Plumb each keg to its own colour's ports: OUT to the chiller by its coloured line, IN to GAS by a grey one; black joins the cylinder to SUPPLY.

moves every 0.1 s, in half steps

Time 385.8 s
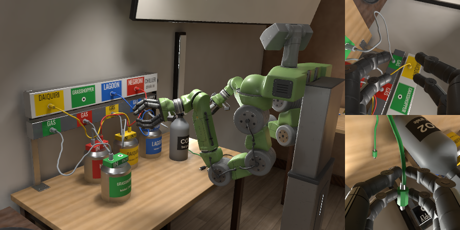C517 R554632695428569500454451426002t518493648i518511648m482514646r482486646e627630636 L468598553404527488476406475035t518525646i518475647m482475646r482525647e556651545

R555420442485492547500 L497510441529488488500
R547414444488488542500 L497508441528486489500
R539408449493484538500 L497508441528486489500
R530402455499478532500 L497508441530486490500
R523398460505476527500 L499508441530484490500
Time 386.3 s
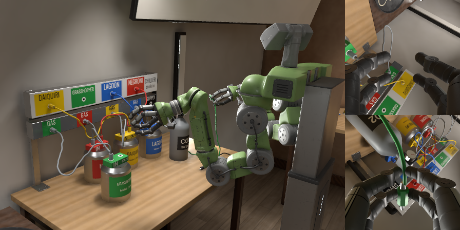C517 R565608681409538486484434427002t518493648i518511648m482514646r482486646e634633632 L467601537409540487472420448035t518525646i518475647m482475646r482525647e551648539

R518394464512476522500 L503504443527486491500
R515394465517480518500 L504502448524488492500
R515402465523488512500 L504502460519490493500
R515414465527494510500 L504502472512492496500
R514424466528500508500 L503500483507496500500
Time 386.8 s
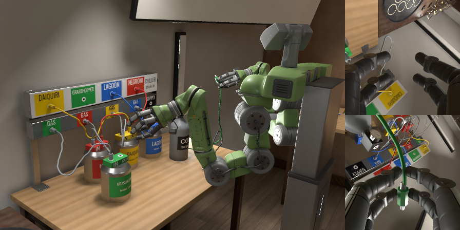C517 R569581672407529479503448415002t518493648i518511648m482514646r482486646e634627642 L468602525414549486474434430035t518525646i518475647m482475646r482525647e547645534

R512432470529502506500 L503500495503498499500
R511438471527502505500
R511444474525502506500
R511446474523504505500 L501498498
R510448473521504504500
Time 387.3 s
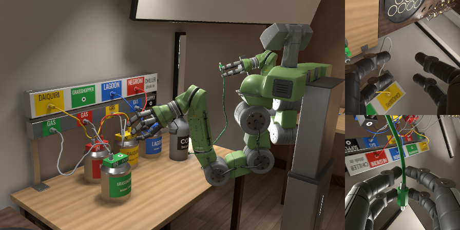C517 R572565665405529488503470405002t518493648i518511648m482514646r482486646e634621649 L468602525414549486474435429035t518525646i518475647m482475646r482525647e547644533

R510450473520504506500
R510450476520502506500
R510450476519504503500
R510450476519504503500
R509454478517504503500
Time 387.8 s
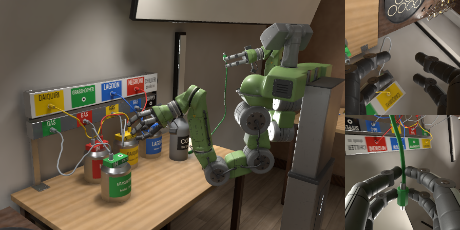C517 R574553659404527496500486401002t518493648i518511648m482514646r482486646e635612655 L468602525414549486474434429035t518525646i518475647m482475646r482525647e547644533

R507462481514504504500
R506472487510502504500
R504482490506500501500
R503492495
hold
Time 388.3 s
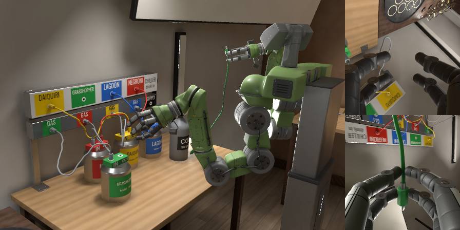C517 R575546656403526500499496400002t518493648i518511648m482514646r482486646e636606658 L468602525414549486474434429035t518525646i518475647m482475646r482525647e547644533

hold
hold
hold
hold
hold
R504500498
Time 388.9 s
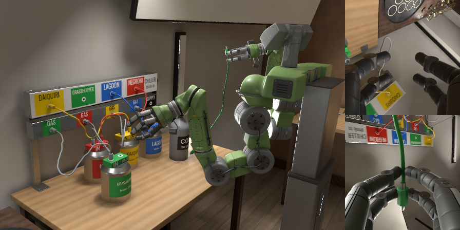C517 R575546656403526500499496400002t518493648i518511648m482514646r482486646e636606658 L468602525414549486474434429035t518525646i518475647m482475646r482525647e547644533

hold
hold
hold
R501494498 L501496498
R501482498e499484506 L501484498e500486500
R502466497e499468506 L501466498e500470500
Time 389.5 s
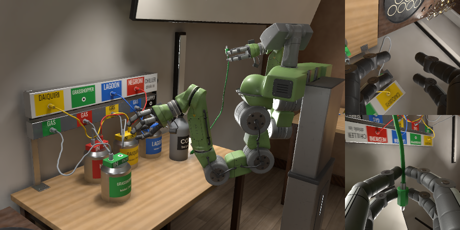C517 R575545656403526500499496400002t518493648i518511648m482514646r482486646e636605658 L468602525414549486474434429035t518525646i518475647m482475646r482525647e547643533

R504452498e501454503 L504452498e497456501
R504448498e499450502 L504448498e497450501
R502450497e499452502 L502450497e498452499
R501454498e500456500 L501454498e500456500
R501456498e500458500 L501456498e500458500
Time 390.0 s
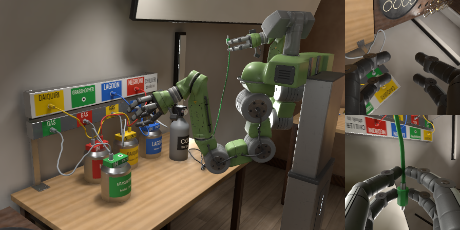C517 R575531656403526500499496400002t518493648i518511648m482514646r482486646e636592659 L468588525414549486474434429035t518525646i518475647m482475646r482525647e546630533

R501462498e501464498 L501462498e503462499
R503472499e500474496 L501474498e507472500
Re499490497
Re499498497 Le503498499
L503498499
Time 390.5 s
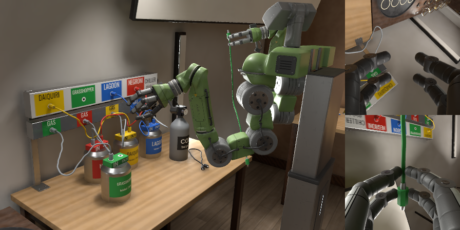C517 R575526656403526500499496400002t518493648i518511648m482514646r482486646e636586658 L468583525414549486474435429035t518525646i518475647m482475646r482525647e548624533

hold
R502498497
hold
hold
hold
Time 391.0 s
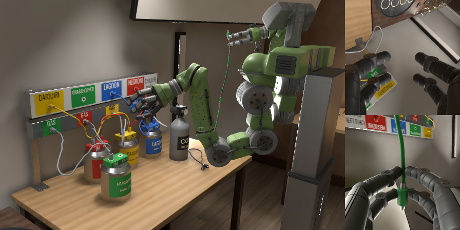C517 R575526656403526500499496400002t518493648i518511648m482514646r482486646e636586658 L468583525414549486474434429035t518525646i518475647m482475646r482525647e548624533

hold
hold
hold
hold
hold
